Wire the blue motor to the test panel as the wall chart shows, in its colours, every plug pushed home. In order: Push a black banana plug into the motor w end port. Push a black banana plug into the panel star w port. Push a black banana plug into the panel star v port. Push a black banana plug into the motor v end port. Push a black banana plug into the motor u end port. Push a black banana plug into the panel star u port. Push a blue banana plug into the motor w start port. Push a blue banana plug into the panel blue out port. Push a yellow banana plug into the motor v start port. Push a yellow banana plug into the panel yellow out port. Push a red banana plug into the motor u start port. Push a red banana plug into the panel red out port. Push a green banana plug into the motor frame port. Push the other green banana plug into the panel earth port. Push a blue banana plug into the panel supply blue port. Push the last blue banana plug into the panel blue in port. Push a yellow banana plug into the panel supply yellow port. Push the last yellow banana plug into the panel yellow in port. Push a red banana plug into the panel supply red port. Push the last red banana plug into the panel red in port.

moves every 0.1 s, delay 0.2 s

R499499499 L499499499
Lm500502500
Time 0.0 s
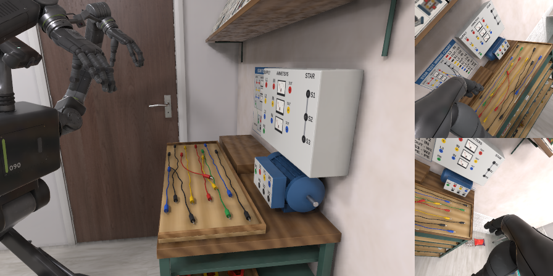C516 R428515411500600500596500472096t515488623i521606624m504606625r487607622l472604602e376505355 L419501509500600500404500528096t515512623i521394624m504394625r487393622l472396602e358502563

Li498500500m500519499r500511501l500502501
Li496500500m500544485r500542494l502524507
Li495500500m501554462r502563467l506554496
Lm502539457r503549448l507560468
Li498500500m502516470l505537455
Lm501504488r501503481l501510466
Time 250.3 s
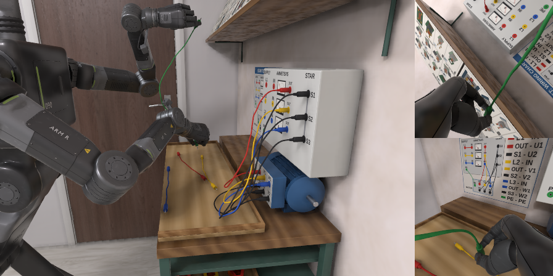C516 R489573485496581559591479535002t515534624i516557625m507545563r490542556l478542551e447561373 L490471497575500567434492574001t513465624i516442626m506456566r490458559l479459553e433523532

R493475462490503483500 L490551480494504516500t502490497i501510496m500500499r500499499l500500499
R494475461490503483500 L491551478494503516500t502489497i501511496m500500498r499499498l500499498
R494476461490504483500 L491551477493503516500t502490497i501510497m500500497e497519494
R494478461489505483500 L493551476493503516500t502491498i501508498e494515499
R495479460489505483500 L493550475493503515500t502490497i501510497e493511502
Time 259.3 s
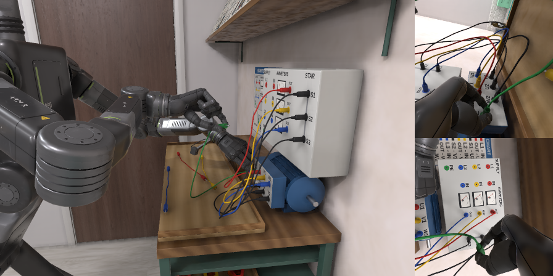C516 R509539405576550459564452561001t515535624i516558625m507545563r490543556l478542551e454535332 L535588444568572489488526596000t516462623i516442625m506455562r490458556l478458551e430560503

Lt500499500i500500501
L500498502t500501500i500499500
R498499500 L498496503t500501500i500499500
R495498501499497501500 L492492503500500500500t500502500i500499499
R489497503499494503500e498493492 L486488503t500503500i500499499
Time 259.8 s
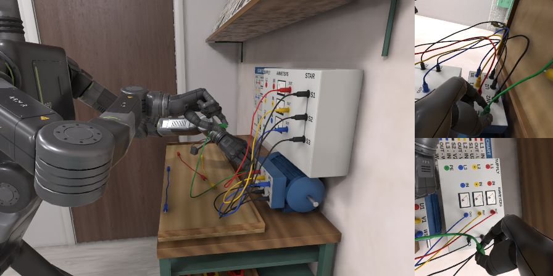C516 R509539405576550459564452561001t515535624i516558625m507545563r490543556l478542551e454535332 L534587445569572489488526596002t516464624i516439626m506455562r490458556l478458551e430560504

R481497509499490506500e499490491 L478488502t500505500i500497499m500501504r500500503l500502503
R476499516498486509500 L472489501500499500500t500505500r500501504
R478503527498484511500 L466491504501496500500m500501508r501503504l501502506
R483505537499483512500 L460492508502493500500i499500500m500500505r500501505l501500504
R491509545499483512500 L458493515503488499500m500499504l501500502
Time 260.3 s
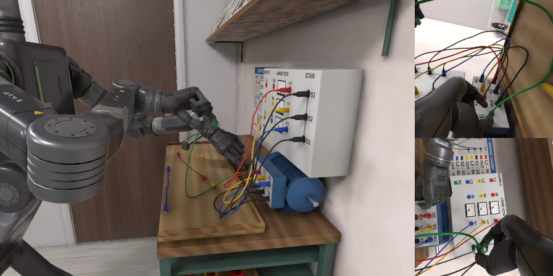C516 R501540412577557472556461573001t515535624i516558625m507545563r490543556l478542551e454531330 L524582446569572491486525596009t515470624i516435625m506456567r490459560l478460554e423563511

R498511548499483512500 L459494522503484499500t500500501m500500502r500499503l500500502
R505512549499483512500e513494524 L464495531504481498500m500500502r500500502e458523505
R511512548500483512500 L471496538504479498500m500500502r500500502l500500502
R517512546500482512500 L480498545504479499500m500500502r500500502
R522513544500482512500 L489500548504479499500
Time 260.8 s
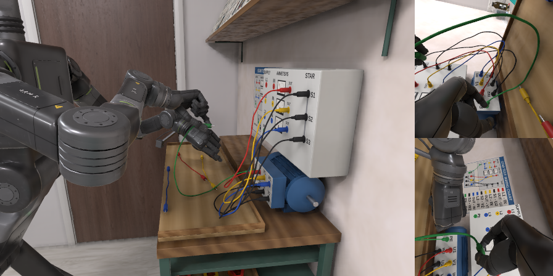C516 R500546436568572491540473588001t515535624i516558625m507545563r490543556l478542551e460530341 L505580459570570514461521590009t515470625i515436625m506456572r490459565l478460558e403573517

R527513541501482511500 L498502549505479499500m500500501l501501501
R532514539501482510500 L506504549505479500500m500500501
R536513534502482506500 L514505546505480500500
R540512529503483501500 L521506544505480499500
R542511523504485494500 L529507539507480499500
